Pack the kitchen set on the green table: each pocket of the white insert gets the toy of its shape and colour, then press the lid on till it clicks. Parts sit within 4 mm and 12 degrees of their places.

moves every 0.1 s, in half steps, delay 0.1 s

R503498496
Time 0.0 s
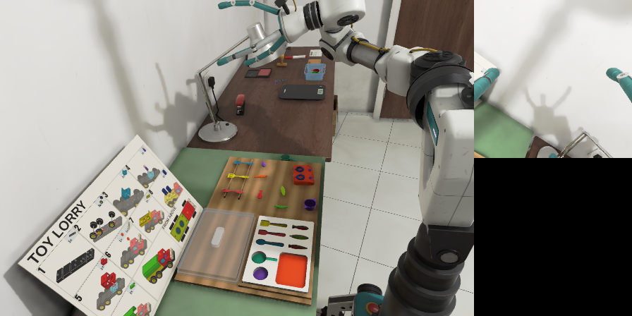C536 R491563465409529529526485595175t500404700i583548700m417548700e577585518

R501498494
R500500486498498500500
R496502471496494499500e504494501
R495506453492492499500e500482500
R494510432486488496500e492470497
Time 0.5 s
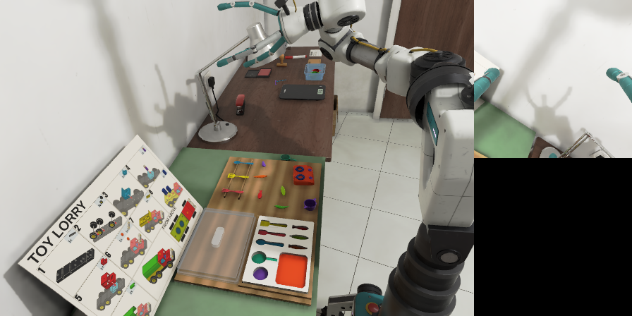C536 R491564463408530527524487596175t500404700i583548700m417548700e577585517

R494516414483484493500e489462494
R496524400479482491500e487452492
R500532391477482489500e484442488
R507540384474484484500e480434485
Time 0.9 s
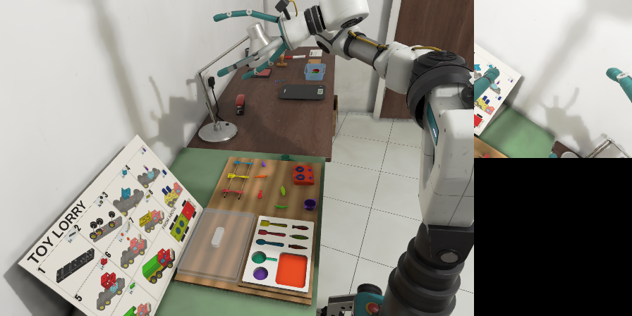C536 R490567449408535517516495599175t500404700i583548700m417548700e573578516

R515548381473486480500e482422481
R523558386471490474500
R531564395470494471500
R537570410470502467500e508398475
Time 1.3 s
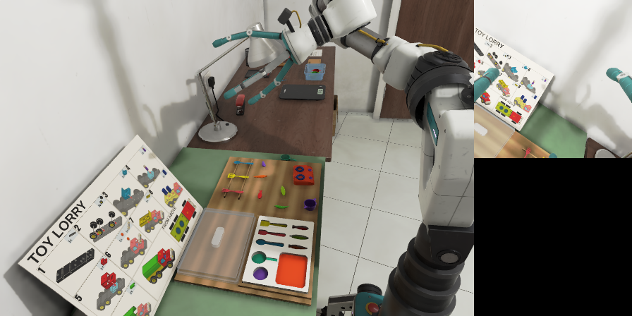C536 R492576430411546504510509599175t500404700i583548700m417548700e567566512

R541574427473508466500e532374474
R548572444473518466500e547358470
R552572461473526464500e539382467
R546568478477532466500e531402466
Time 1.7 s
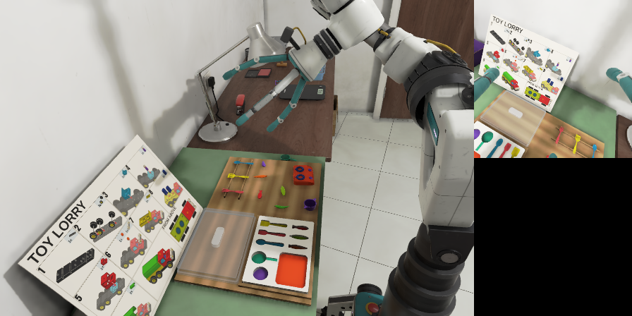C536 R499589418421561500517522596175t500404700i583548700m417548700e566549506

R543560494478534469500e533416464
R542550502482536473500e535424469
R539542510483536477500e536436473
R533534513486534482500e532446476
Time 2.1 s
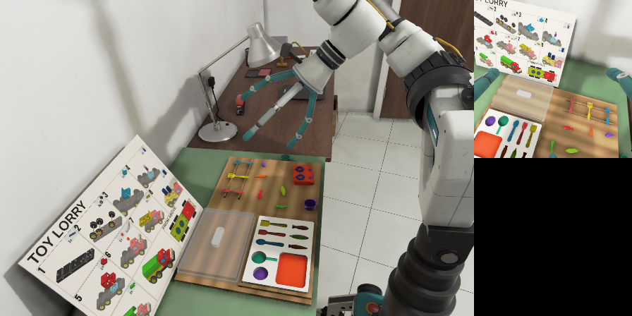C536 R507600417433574506539528588175t500404700i583548700m417548700e571533499

R524526514488532486500e527458480
R521518511491526491500e522468485
R513510506495518493500e518478490
R508504503
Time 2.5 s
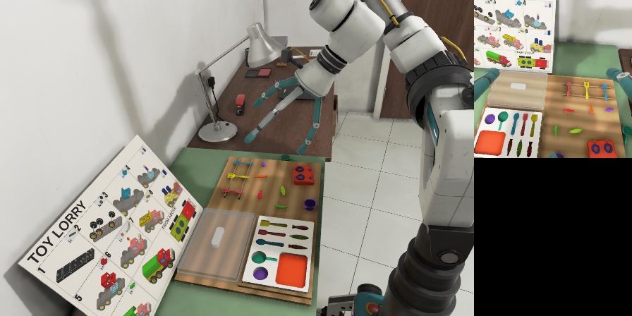C536 R511604420440579512555530578175t500404700i583548700m417548700e575525495

hold
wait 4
R503496494
hold
hold
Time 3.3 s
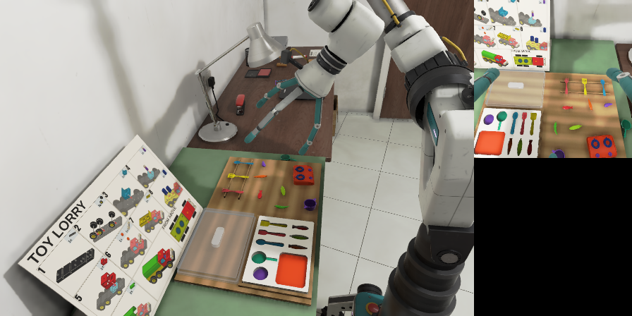C536 R512605421441580513557530576175t500404700i583548700m417548700e576523493

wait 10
R502496498
R504482503496504497500t500506500i495497500m505497500
R508472511493508495500t500512500i490494500m510494500
R519480537487516490500t500511500i490494500m510494500
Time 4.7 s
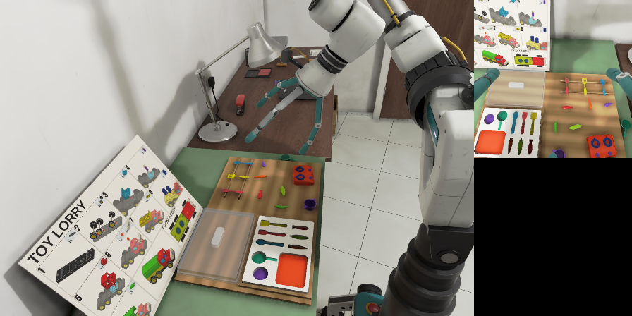C536 R512604421442580513558530576175t500406700i581547700m419547700e576523494

R530504561482522483500t500511500i491495500m509495500
R534550572473534474500t500511500i490495500m510495500e550578576
R530592569468542467500t500511500i491495500m509495500e532586569
R523624554467550463500t500511500i491495500m509494500e502586553
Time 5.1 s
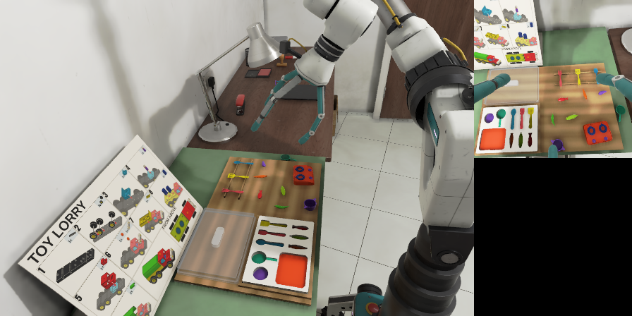C536 R516604429449586511568532566142t500423700i567539700m433539700e583530502

R514640540469556461500t500511500i491494500m509494500e478580537
R508646529471558460500t500511500i491494500m510495500e460576523
R503648521476558458500t500511500i490494500m510495500e451572517
R502646514481554461500t500511500i490495500m510494500e446570512
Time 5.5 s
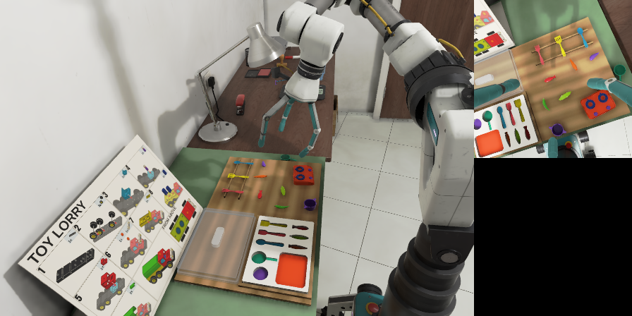C536 R520626437472596506590524537113t500438700i555531700m445531700e581542509

R501640510485550463500t500511500i490495500m510494500e445566506
R501622506490540472500t500512500i490494500m510494500
R501602504493530479500t500512490i490494495m510494493
R502576502496520487500t500512478i490494484m510494482
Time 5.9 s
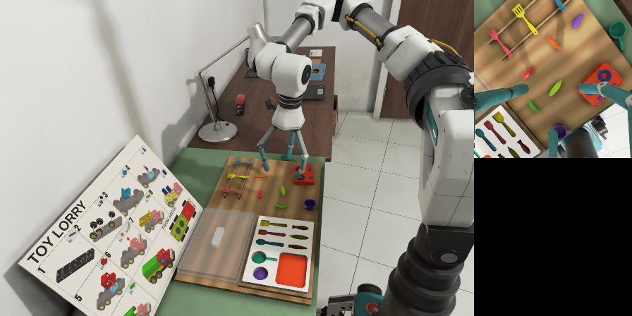C536 R521650439493600501599506508082t500454700i542524700m458524700e571552510

R500552500t500512471i490494473m510494472
R500530498501506496500t500511480i491495475m509495477
Rt500510491i491495486m509495488
Rt500509498i491495495m508495496
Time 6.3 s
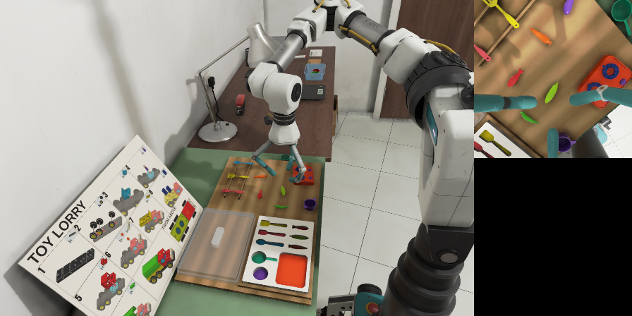C536 R522660439500600500600500499046t500472669i526515672m474515671e567558509

Rt500505500i495497499m505497499
R502498498t500501500i499500500m501500500
Rt500503498i497498498m504498498
R502504498t500501500i499499500m501499500
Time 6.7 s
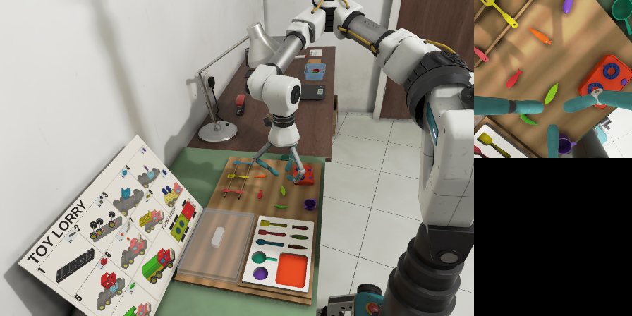C536 R522661439500600500600500499029t500480667i519511667m482511667e566558509

R502514498t500503499i496498499m503498499
R502530498500498502500t500499501i500500501m500500501
R502544498
R503554496e488524500
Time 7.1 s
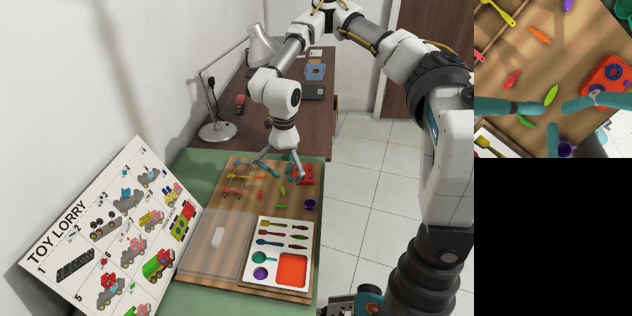C536 R522664439500600500600500500024t500481667i516509667m484509667e566559509

R503558496e486526500
R503556496e484526498
R502550498500498500500e488526500
R502540498
